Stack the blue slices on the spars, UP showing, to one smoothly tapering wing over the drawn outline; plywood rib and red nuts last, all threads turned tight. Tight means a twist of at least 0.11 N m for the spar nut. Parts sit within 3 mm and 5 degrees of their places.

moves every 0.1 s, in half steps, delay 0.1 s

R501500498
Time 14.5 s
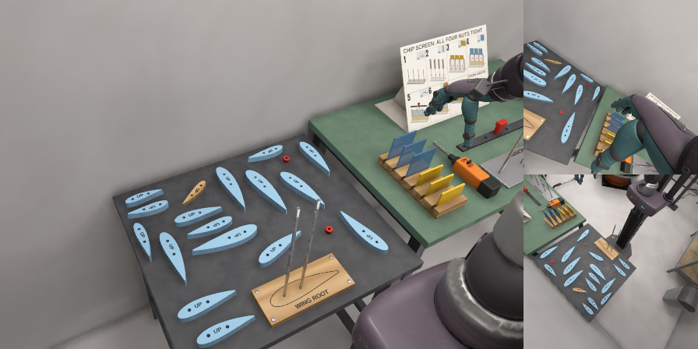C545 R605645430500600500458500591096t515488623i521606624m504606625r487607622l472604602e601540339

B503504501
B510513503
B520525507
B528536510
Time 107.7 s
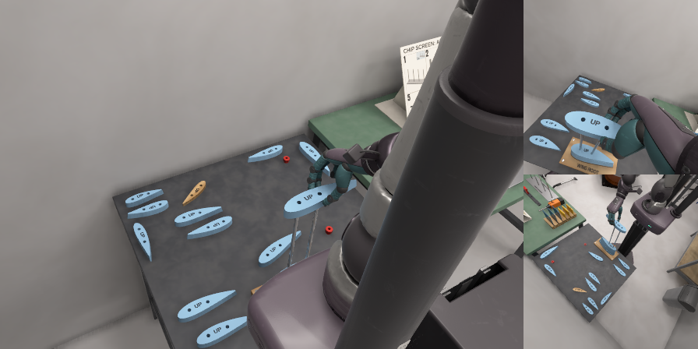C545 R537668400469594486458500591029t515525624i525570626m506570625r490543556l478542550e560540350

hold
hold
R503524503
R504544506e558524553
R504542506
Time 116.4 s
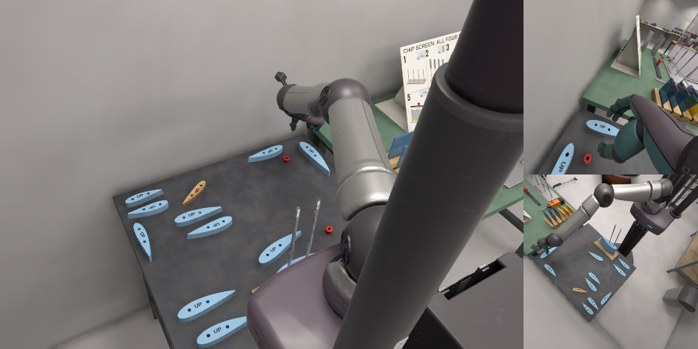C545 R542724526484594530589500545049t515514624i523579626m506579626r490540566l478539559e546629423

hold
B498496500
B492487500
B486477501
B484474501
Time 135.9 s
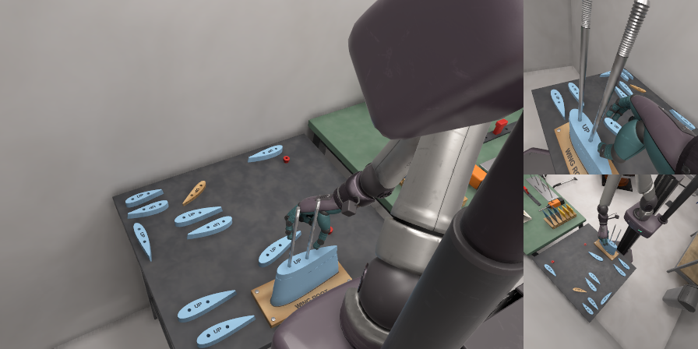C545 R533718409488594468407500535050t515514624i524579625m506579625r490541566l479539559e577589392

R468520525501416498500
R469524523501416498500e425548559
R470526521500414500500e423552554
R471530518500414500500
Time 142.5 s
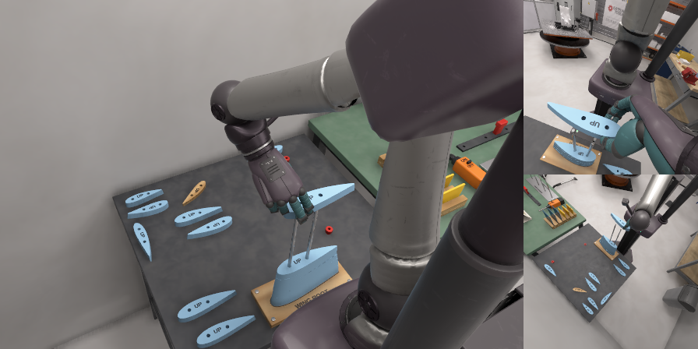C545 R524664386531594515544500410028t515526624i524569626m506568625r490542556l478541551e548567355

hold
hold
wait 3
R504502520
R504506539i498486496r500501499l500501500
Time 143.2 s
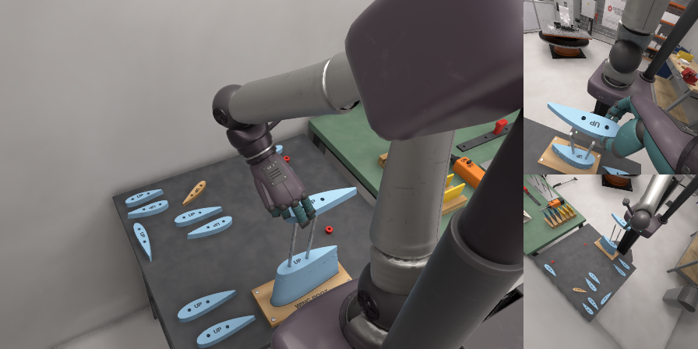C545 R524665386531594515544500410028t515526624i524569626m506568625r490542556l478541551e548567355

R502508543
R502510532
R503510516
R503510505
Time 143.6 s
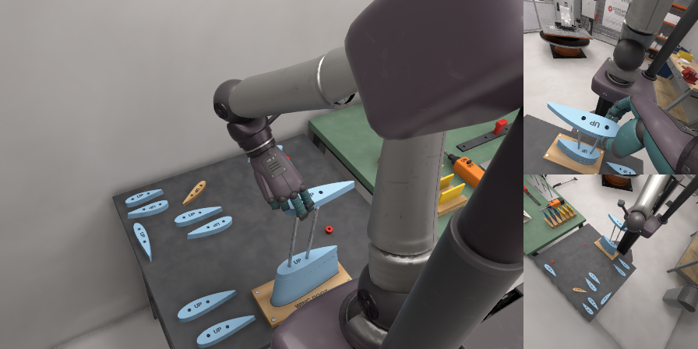C545 R524666392531594515544499410028t515526624i524569626m506568625r490543556l478542551e546569360

R502508501502500501500
R503510499
R503510499
R503510499
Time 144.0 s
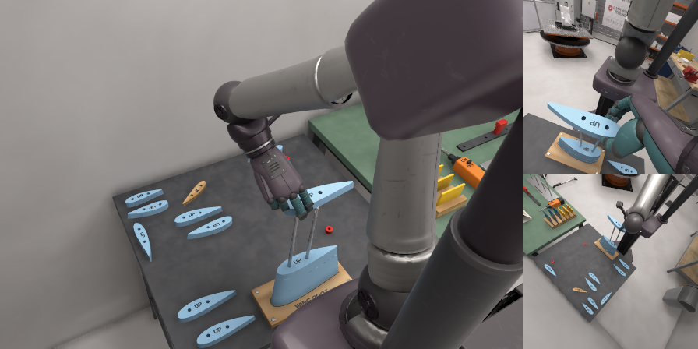C545 R524668392531594515544500410028t515526624i524569626m506568625r490543556l478542551e545569361

R503506499
hold
hold
hold
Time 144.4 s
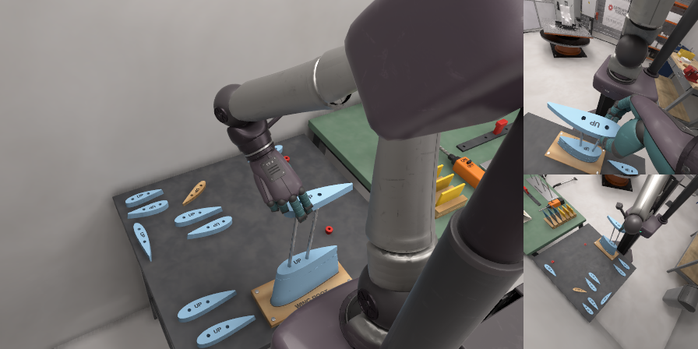C545 R524669392531594515544500410028t515526624i524569626m506568625r490543556l478542551e545569361

hold
R505524504
R506544506
R505542504
R502520501
R500504494
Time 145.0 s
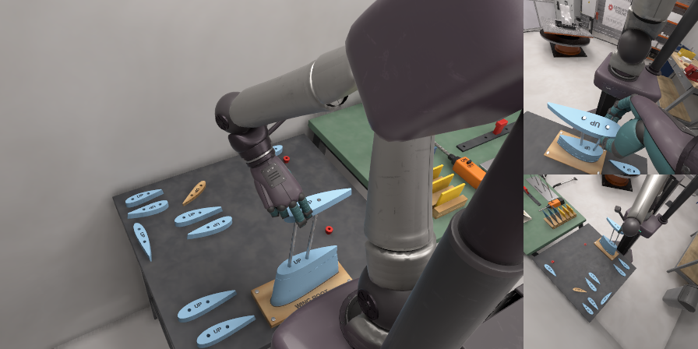C545 R524674393531594515544500410028t515526624i524569626m506569625r490543556l478542551e543571365

R498500489
R496500494e491500495
R497500503
R506498502
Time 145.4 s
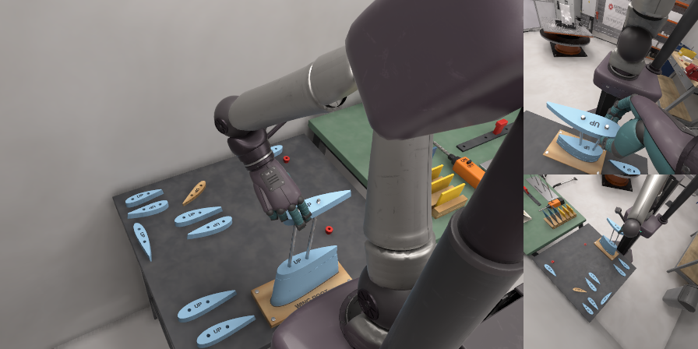C545 R524675392531594515544500410028t516526624i524569626m506568625r490543556l478542551e543571364

R513500498
R509502497
R503506499
R500506500
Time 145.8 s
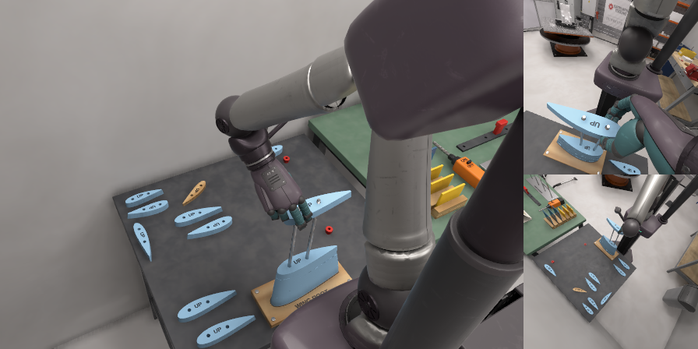C545 R525675392531594515544500410028t515525624i524569625m506568625r490543556l478542551e543571364

R500504500
hold
hold
R503504499
R503528499
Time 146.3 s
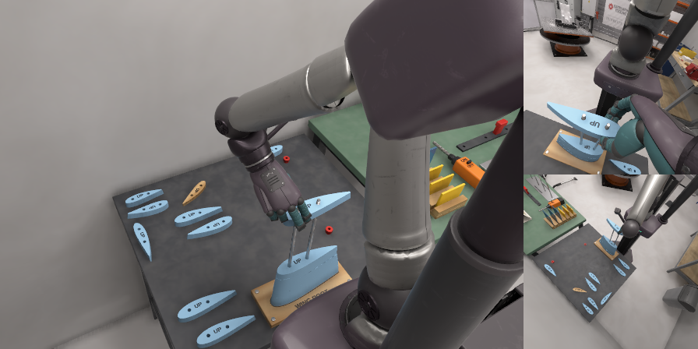C545 R524676393531594515544500410028t515526624i524569625m506568625r490543556l478542551e542571365

R503560499
R503592499
R503610499
R503620499
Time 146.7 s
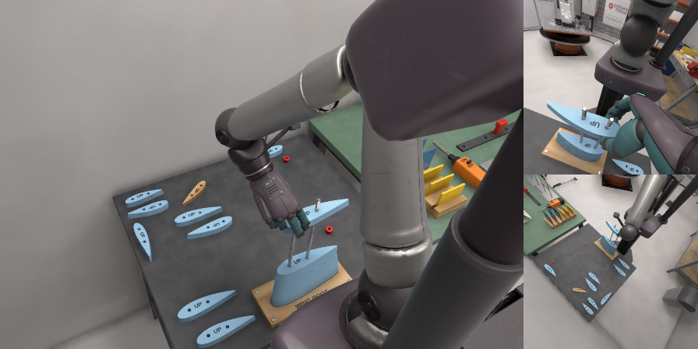C545 R524686393531594515544500410028t515526624i524569625m506568625r490543556l478542551e538576373

R503622499
R503624499
R503620499
R501600498
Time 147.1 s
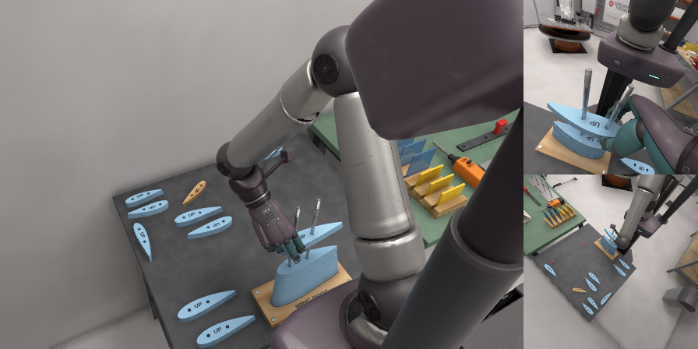C545 R524710393531594515544500410028t515526624i524569625m506568625r490543556l478542551e529586386

R503574499
R503546499
R503526499
R503512499
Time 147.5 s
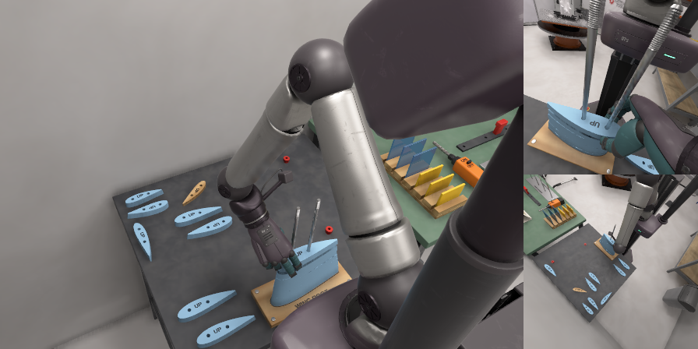C545 R524720393531594515544500410028t515526624i524569625m506568625r490543556l478542551e525593391

hold
hold
hold
Rt501518495i499490498m500492497
Rt500506499i500497499m500497499
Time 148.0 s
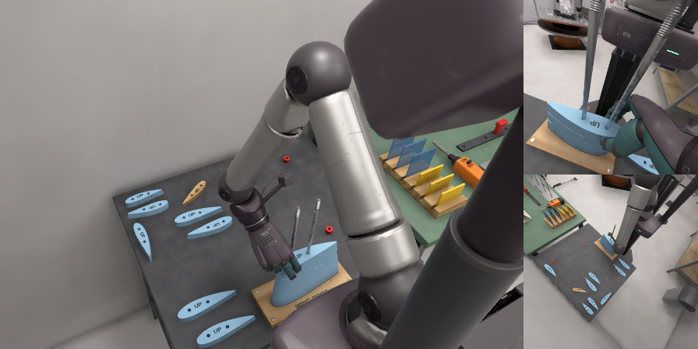C545 R524721393531594515544500410028t515525624i524569626m506568625r490543556l478542551e525594392

R503498499t500499500i500501500m500501500
Rt500497500i500503500m500503500
Rt500496500i500505500m500505500
Rt500490500i500510500m500510500r500500503l501498503
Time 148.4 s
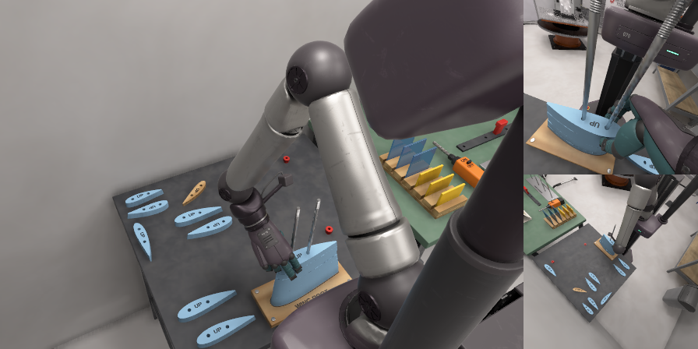C545 R524721393531594515544500410037t515521625i524573626m506573625r490543556l478542551e525594392

Rt500492500i499507500m500507500r500499503l500499503
Rt500495500r500498507l501498505
Rr500499503l500499503
Ri500499500
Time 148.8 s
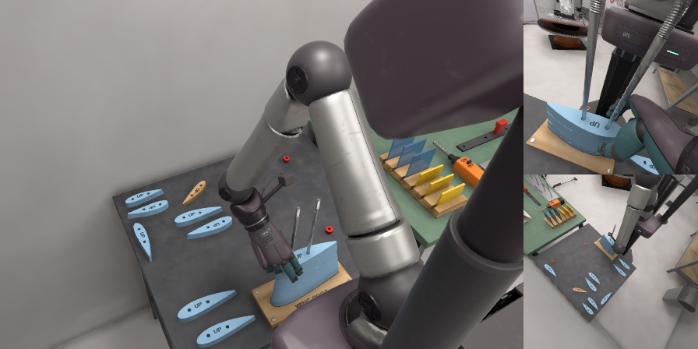C545 R524721393531594515544500410049t515515625i523579626m506579625r490541562l478540556e525594392

R497496497r500500502l500500502
R473486487
R443476475
R406486464r500500502l500500502
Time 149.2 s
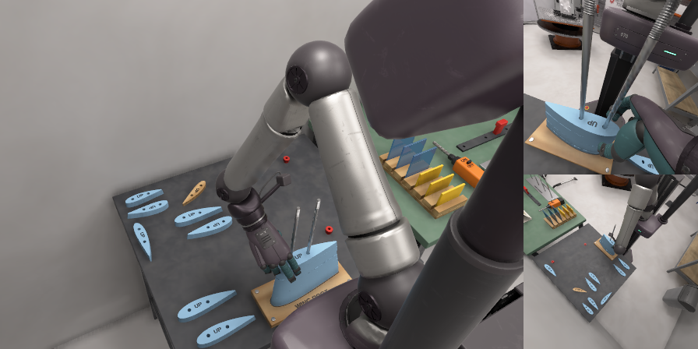C545 R520719391531594515544500410049t515515625i523578626m506579625r490541563l478540557e524593390

R381506460r500500502
R369540464l501500501
R369568471r500499501l501500501
R375588477r500499501e404604508
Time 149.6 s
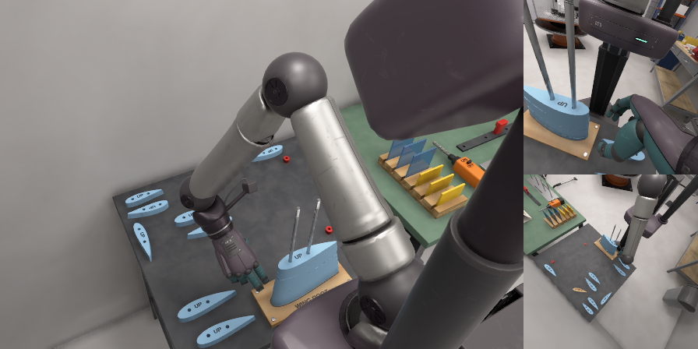C545 R499723385531594515544500410049t515515625i523578626m506579625r490541565l479540559e512601390

R380598481499502502500e406612502
R382602486
R388602488
R399596492
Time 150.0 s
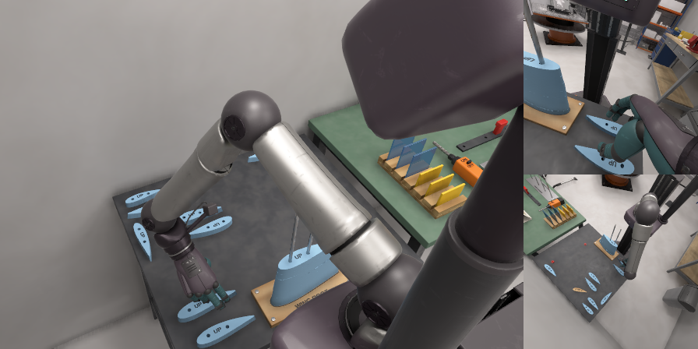C545 R479740382531594514543499410049t515515625i523578626m506579625r490540566l479540560e497621390

R414584492
R434564497
R453546497
R473526499
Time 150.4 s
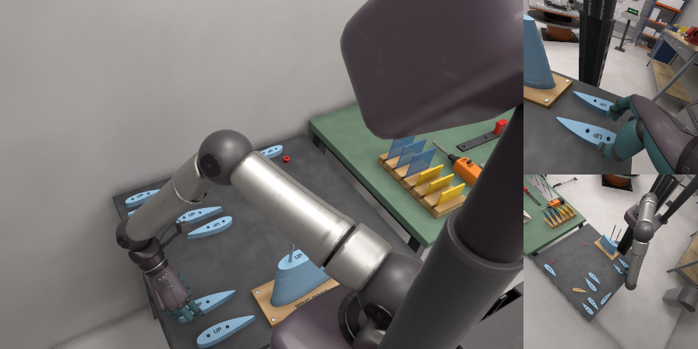C545 R466752382531594514543500410049t515515625i523578626m506579625r490540566l479540560e489637388

hold
hold
hold
hold
R501520498t500503500i500498500m500499500
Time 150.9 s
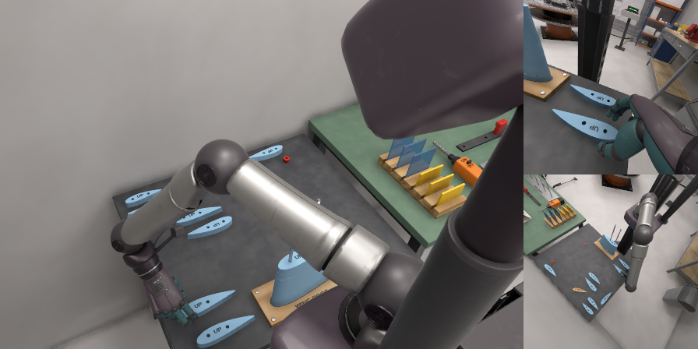C545 R464754381531594515543500410049t515515625i523578626m506579625r490540566l479540560e489639387

R499538496t501511498i500494499m500495499r500501498l500500498
R499540496t500505500i500497500m500498500r500501500l500499500
R499526496t501512498i500494499m500494499r500501498l500500498
R501510498t499496501i500502501m500500501r500500501l500500501
